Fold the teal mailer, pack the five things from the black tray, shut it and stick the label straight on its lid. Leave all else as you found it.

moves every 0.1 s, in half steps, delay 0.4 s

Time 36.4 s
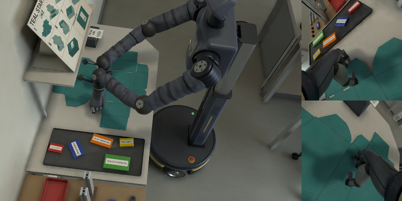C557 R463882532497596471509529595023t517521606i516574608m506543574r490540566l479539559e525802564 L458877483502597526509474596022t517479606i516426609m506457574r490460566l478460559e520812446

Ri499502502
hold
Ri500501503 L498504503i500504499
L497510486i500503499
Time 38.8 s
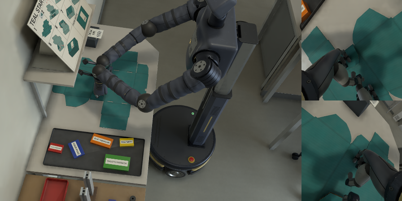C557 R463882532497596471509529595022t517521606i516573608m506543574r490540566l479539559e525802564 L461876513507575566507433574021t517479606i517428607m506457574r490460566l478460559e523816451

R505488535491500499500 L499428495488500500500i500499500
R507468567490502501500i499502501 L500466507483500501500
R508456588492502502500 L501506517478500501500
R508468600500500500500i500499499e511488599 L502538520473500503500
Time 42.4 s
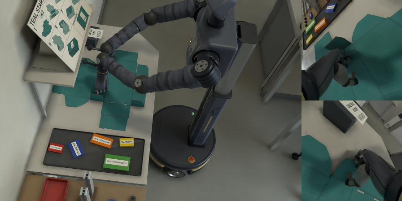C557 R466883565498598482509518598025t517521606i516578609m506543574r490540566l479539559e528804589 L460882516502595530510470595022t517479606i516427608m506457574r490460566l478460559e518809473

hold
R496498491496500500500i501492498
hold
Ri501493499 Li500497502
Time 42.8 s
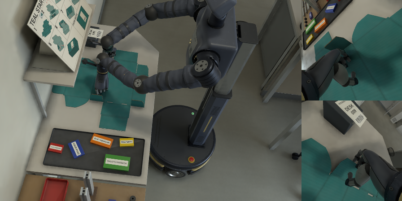C557 R466876564497596472510529595024t517521606i516575608m506543574r490540566l479539559e529802596 L460882516502596529510470595022t517479606i516426608m506457574r490460566l478460559e518809472

hold
R497506501i501494500
R500514519 Li499498502
R501528526
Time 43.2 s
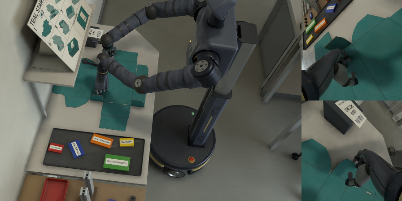C557 R466875564497595470510530595022t517521606i517573607m506543574r490540566l479539559e529801598 L460882516502596529510471595022t517479606i516426608m506457574r490460566l478460559e518809472

R500542519i500501500
R498538499497500501500i499505501
R495516476493500500500i499505501 L504512505
R493488468487500502500
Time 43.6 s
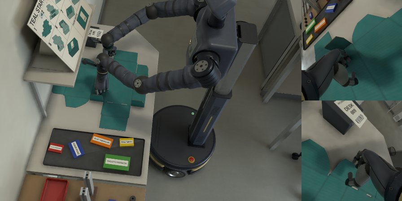C557 R466877567497595469509531595020t517521606i518567607m506543574r490540566l479539559e530802599 L460882515502596530510470595022t517479606i517427608m506457574r490460566l478460559e518809472

R492464470485500502500 Li499498503
R493450473480500502500 L503512502
R492444458476500502500e499484518
R491452444476500502500e492486505
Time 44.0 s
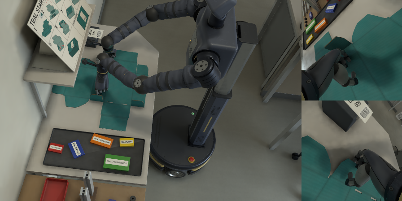C557 R466882565497594465509535593023t517521606i517573608m506543574r490540566l479539559e531804597 L460882515502596529510471595022t517479606i516427607m506457574r490460566l478460559e518809472

R489468428477498503500
R490494419476498502500i501496499m500501502 L503512502i500499502
R491520418476500502500
R491536432480500502500i500498499m500500501
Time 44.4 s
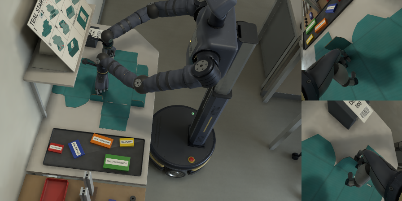C557 R465871557495587452509549587024t517521606i516575608m506543573r490540566l479539559e531802601 L460882515502596529510471595022t517479606i516426608m506457574r490460566l478460559e518809473

R494548448486500501500
R497548466490500501500i500499500m500500499 L504512505
R496532484
R497494498500500500500i500500501 Li500498501
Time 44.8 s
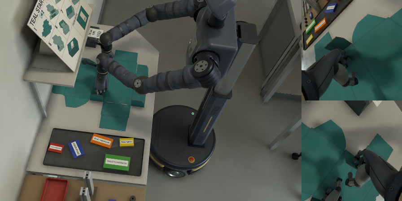C557 R463870540494578438508563578022t517521606i517572607m506544575r490540566l479539559e530804596 L460882515502596529510470595022t517479606i517428608m506457574r490460566l478460559e518809472

R498452503503500499500i499503501 Li499498501
R503420511504500500500i499502501e491470539 L510508503
R516412516505500499500e494466545 L523500500508500498500
R535432516508500498500 L545488494513500498500
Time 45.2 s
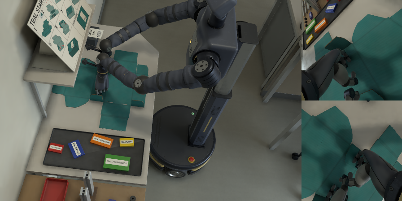C557 R463877534493575434507567574021t517521606i517570606m506544574r490540566l479539559e530808589 L460882515502596530510470595022t517479606i517427608m506457574r490460566l478460559e518809472

R553464508510500499500 L566472483515500498500
R567490505510500499500 L582458476518500497500i500501499
R573498506511498497500 L588452473521500496500
R576500513511498497500 L589458479518500497500e537524415
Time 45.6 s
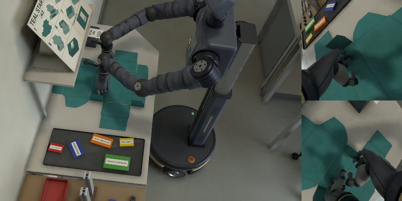C557 R465861537493577437508564577022t517521606i517572608m506544574r490540566l479539559e529803596 L463882515503595532510468594022t517479606i516426608m506457574r490460566l478460559e519810469

R582510523514500497500 L588472485e534518439
R585518537517500499500 L587490491501500498500e533520464
R587524545518500497500 L578508498494500499500
R584528550518500497500e536504542 L572518501487500499500
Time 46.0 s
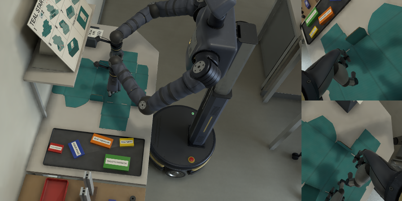C557 R480858538494582443508557582023t517521606i517572608m506544574r490540566l479539559e533803603 L481873511504589545509455589022t517479606i516427608m506457574r490460566l478460559e525818449

R583530552518500497500 L569522501484500500500
R581530552518500497500 L566524502486500501500
R580530550518500497500 L566524502486502501500
R569532544520500498500 L555524502487502502500
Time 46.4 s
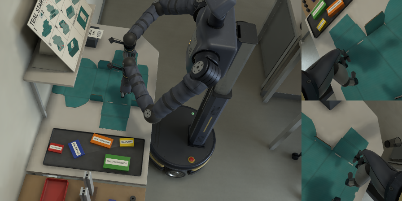C557 R499863547495589454509546588023t517521606i517572608m506544574r490540566l479539559e541806612 L499872510504590543509456590022t517479606i516427608m506457574r490460566l478460559e533823440

R544540528520500498500 L530526501493500500500
R520548517520500498500e499514486 L510526499e503504502
R510552511518500497500 L501528498e500502500
R507542509515500498500 L498522499
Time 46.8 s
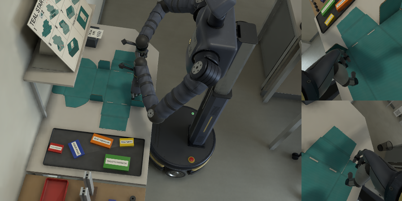C557 R516869559496594467509533594023t517521606i517572608m506544574r490540566l479539559e549807620 L513877509503594533510467594022t517479606i516427608m506457574r490460566l478460559e538827443

L502512501
R502504501
hold
hold
